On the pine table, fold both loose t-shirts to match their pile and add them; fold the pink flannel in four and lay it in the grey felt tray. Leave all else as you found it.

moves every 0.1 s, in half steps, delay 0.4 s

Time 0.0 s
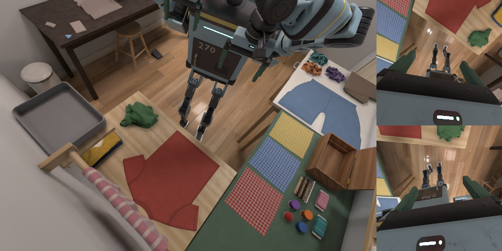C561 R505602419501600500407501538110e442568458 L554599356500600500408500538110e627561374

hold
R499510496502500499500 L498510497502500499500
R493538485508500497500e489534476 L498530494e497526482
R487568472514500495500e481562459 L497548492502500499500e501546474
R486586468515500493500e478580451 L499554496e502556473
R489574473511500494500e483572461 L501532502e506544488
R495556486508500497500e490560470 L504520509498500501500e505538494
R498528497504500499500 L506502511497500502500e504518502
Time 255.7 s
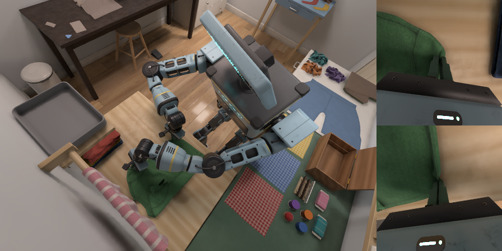C561 R510736354500600499424500565002e475677424 L458735306467593481444497583006e551679300

R506476495 L510474493507494500500e505490474
R508464491 L510458490510492500495
R513460490 L511450492510492500500
R516464488502500503500 L519454485508492501500
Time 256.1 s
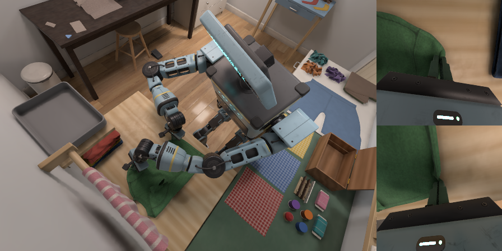C561 R510736354500600500424500565002e475677423 L459734305467593481443497582006e552679299

R519468483505500506500 L524460479505492504500
R525476476507500510500 L528470471506490505500
R529482473510500510500 L533478470506490505500
R532492473512500513500e518484421 L537488467510490507500
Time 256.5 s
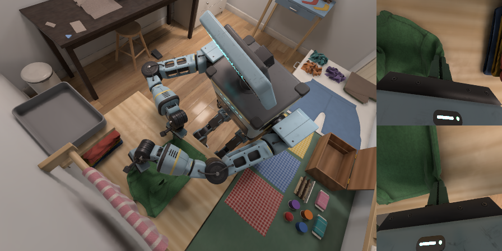C561 R512728352499600500424499565002e474674419 L462725303468594486439491578004e554677292

R532496473516500518500e523472412 L536494465514490512500
R532500473519500521500e532462403 L538498464517488515500
R532502473520500523500e537456404 L537500467519488518500e563528447
R527506477520500523500e543458412 L533506470519490518500e563528454
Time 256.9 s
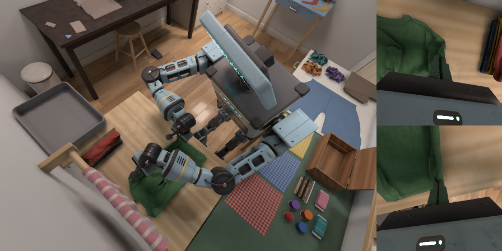C561 R518724347491599507425489565002e477671405 L469720297464593488434484573004e561679281

R524510479519500521500e547462419 L528510474518492517500
R519516483517500519500e550470427 L524520479515492516500
R516520485517500519500e552476436 L521524481515492516500
R513524488517500519500e555480440 L516526485516494518500
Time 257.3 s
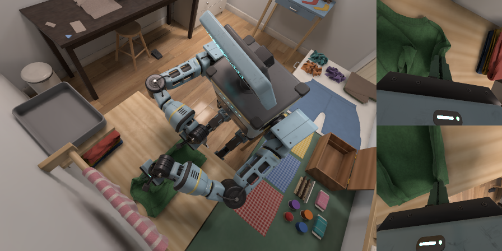C561 R525724341475594521428467562002e485662385 L477720290453588496431466564004e575685270

R510526490516500518500e551498451 L512530489515492516500
R507524492515500516500e544510462 L508530491512492516500
R505520496511500512500 L505524494510494513500
R503512498506498508500 L503516498
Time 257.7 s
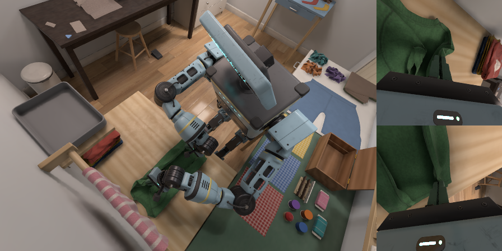C561 R529729338461586533435449556002e497657370 L482724286443582503433451556004e587692266

L500504500
R501502502500500500500
hold
R500500500 L500500500501500502500
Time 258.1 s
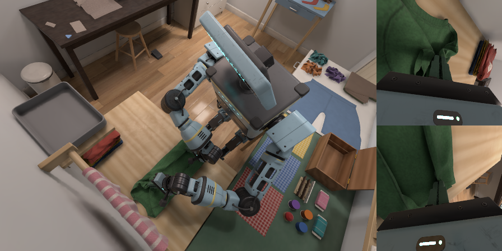C561 R530733337453579540440439551002e504659364 L483730285436576506436442549004e593698266

L502500499
L505496494501498502500
L509492488502496503500
R502500499 L511490484502494503500
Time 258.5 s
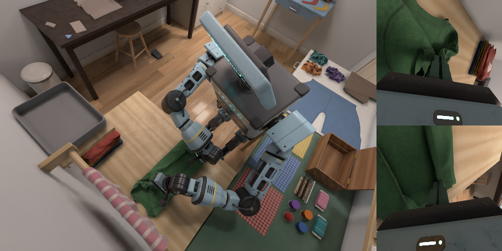C561 R530733337453579540440439551002e504659364 L483730285435576507436441549004e593698266

R503502498 L514492482502496503500
R503502498 L514500482
L512510483
R502500499 L511514484
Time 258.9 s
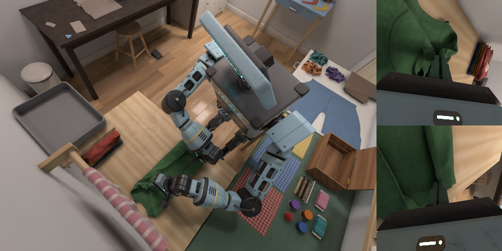C561 R530733337453579540440439551002e504659364 L485728283434575506436439547004e596698265

L509512488
R502502499 L505508494500498500500
hold
R500500500
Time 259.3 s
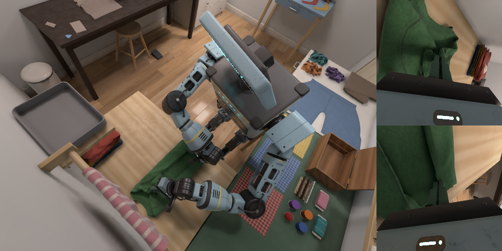C561 R531733336453579540440439551002e505660364 L487729279433574506436439546004e599698264

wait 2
L503504498
R500500500500500500510 L506506495500500500510
R498498501500500500508 L505504496500500500507
R495496504500500500509 L498498501500500500515
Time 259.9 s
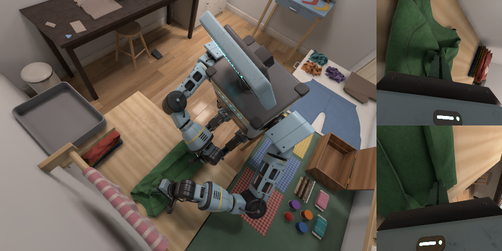C561 R531733336453579540440439551002e505660364 L488730278433574505436439546004e600699264

R492494506 L492492506
R492492506500500500520 L490490507500500500514
R495492506 L492492506
R495494506 L494496505
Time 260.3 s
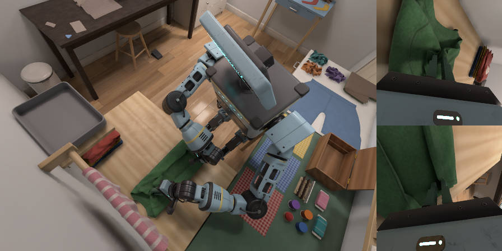C561 R531733336453579540440439551010e505659364 L489731278433574505436439546011e601699263

hold
R499498498 L500498500
R505498494498500497500 L509498498
R510496490495500494500 L519496498
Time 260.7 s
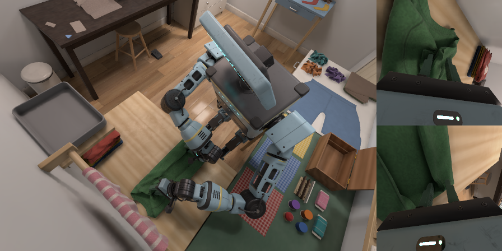C561 R529731338453579540440439551030e503658365 L487729279433574505436439546031e599699264

R516494488491500492500 L526494498
R519490485489500488500 L530490497e528490484
R519482483485500484500 L529484495
R516474485483500481500 L528476494
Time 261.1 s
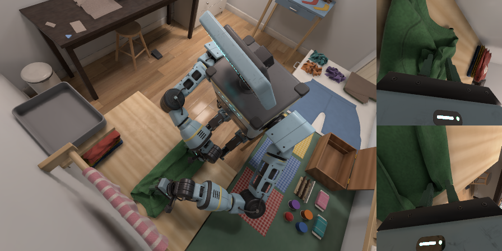C561 R530731337455580539439440552030e502658366 L488729279433574505436439546031e600699263

R513470488480500477500 L525474496
R510468490479498476500 L520474500500502500500
R501472494482486483500 L512478503496508501500
R488480497488474494500 L506482508493514500500
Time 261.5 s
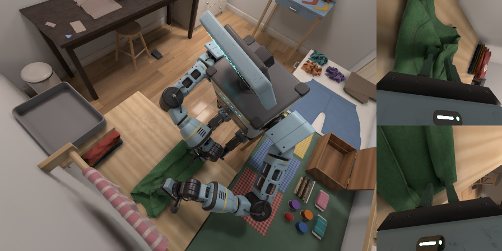C561 R534728334463588531433452557030e499656368 L494726279433574505436439546031e606697260

R475486497490468500500 L502488509487520500500
R468488497491468502500 L500490510483526501500
R465492497493470500500e478478527 L499492508478530501500
R462492496493472500500 L499494508478532501500
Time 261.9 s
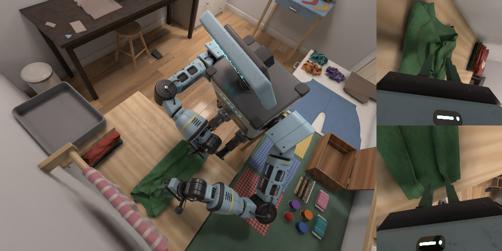C561 R534722332474595517424470557030e492653375 L498721279433574506438439549031e608694258

R462492496492476503500 L498494507480534500500
R464494495492478503500 L496494508480532500500
R464496495494476502500 L496496508478532501500
R462496496493476500500 L497496510478532501500
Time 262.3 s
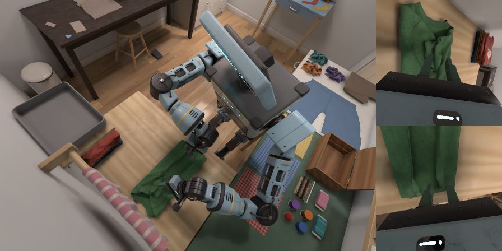C561 R528719331472596504413472540030e487649381 L498719281435575510450447568031e607692256

R462496496493478500500 L496496508480532500500
R461496495494478502500 L496496508481532502500e489480496
R460496493494476502500 L496498505480532503500
R460498493494476502500 L496498505478532501500
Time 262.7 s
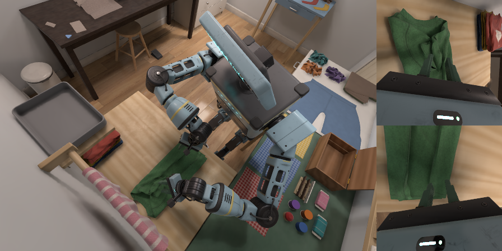C561 R519718330470595494407473525030e482647388 L497718282437577514469459586031e605688255

R461500495493476500500 L495500506480532500500
R460500493491474502500 L494498505480532500500
R457500493491472502500 L496500505480530500500
R456502491491472502500 L496502505478532501500
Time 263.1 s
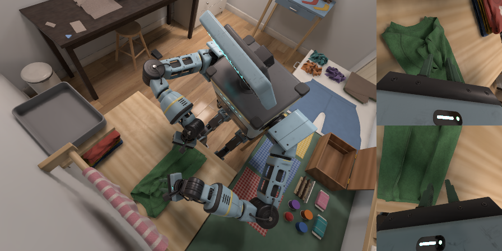C561 R511717329471595484404473510030e478646396 L497717284440578517491473596031e602685255

R454502490491472502500e489496538 L494502505478532501500
R453504488492472503500 L494502505480532500500
R453504488492472503500 L496504505480532500500
R453504488491472502500 L495502504480532503500
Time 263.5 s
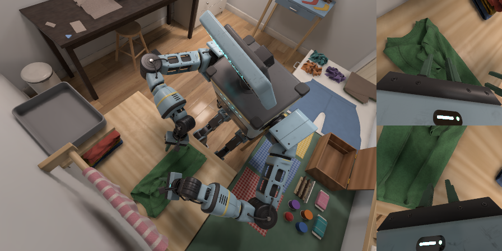C561 R502717327475593474404472492030e474647406 L496717285445581518515488598031e599682255

R452504486491472502500 L495504506480532503500
R452506486491472502500 L495504504478530501500
R452506486493472500500 L495504504478530501500
R452506486493472500500 L495504504480532500500
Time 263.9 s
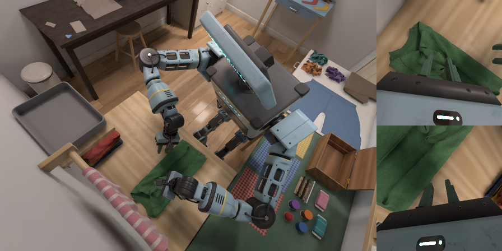C561 R492718325480591464409469474030e472647414 L495718286449584519538503592031e596680255

R452506486491472502500 L495504506480532500500e484484502
R455506487491472502500 L495504504480530500500
R460504490492478503500 L497504502483524501500
R468502491494484502500e499504506 L497502502488518501500
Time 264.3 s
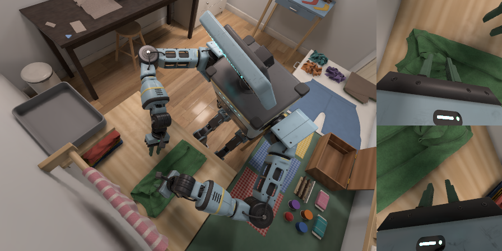C561 R481719322488589455416467457030e471649419 L494719287452586517559517579031e592679256

R484502495496490501500 L498500501493510500500
R494500499498496501500 L500500500497504500500
R500500500
hold
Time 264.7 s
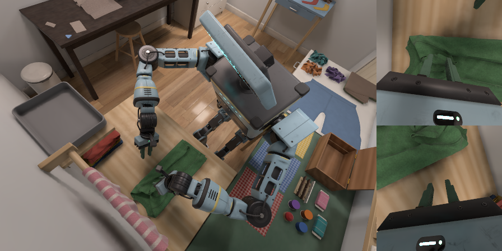C561 R472721319496586449425463444030e471651421 L493720288456588515573526563031e590676256

hold
hold
Re500510500
Re500532507
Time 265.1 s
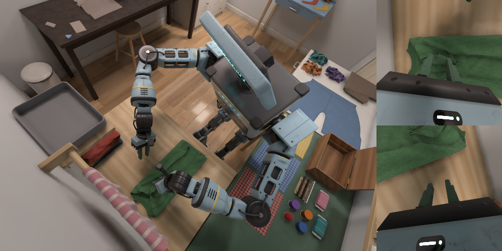C561 R471721319497585448427462443030e471651421 L492720288456589515576528559031e589676256

Re501548512
Re504554512
R500500500e506554508
Re508552507
Re509554506
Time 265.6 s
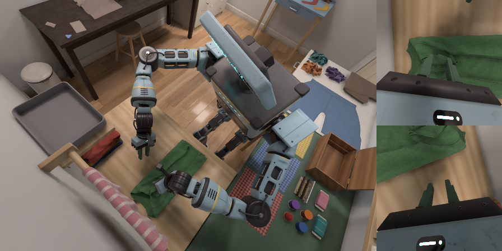C561 R471721319497585448427462442030e471657423 L492719288456589515575528560031e589676256

Re512554503
Re514554499
Re516552498
Re518552497
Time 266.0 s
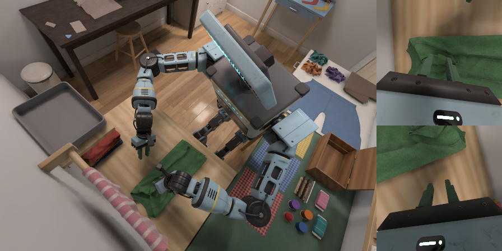C561 R471721319497585448427463442030e472669424 L492720288456589515575527560031e589676256

Re521552494
R500500500e523552490
Re523546490
hold
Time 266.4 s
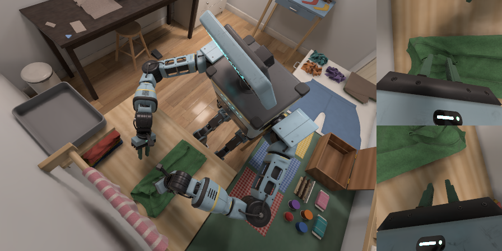C561 R471721319497585448427463442030e476680424 L492720288456589515575527560031e589676256

hold
hold
B503499506
B511496521
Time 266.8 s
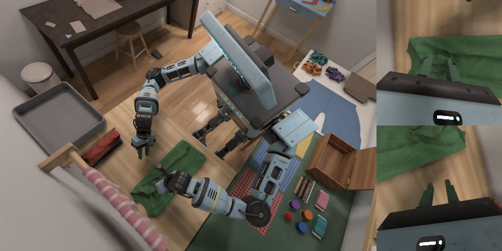C561 R471721319498585448427463442030e480689423 L492719288456589515575528560031e589676256

B521494539
L496504498 B528492551
B529492554
B525493546
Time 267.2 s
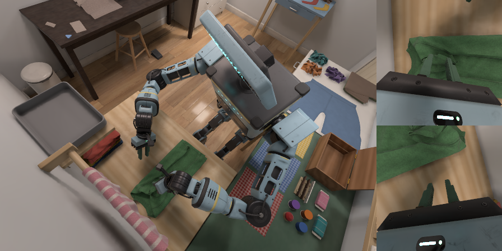C561 R471721317498585448428463442030e477689419 L493719286456589514575528561031e591676255

B516496531
hold
hold
hold
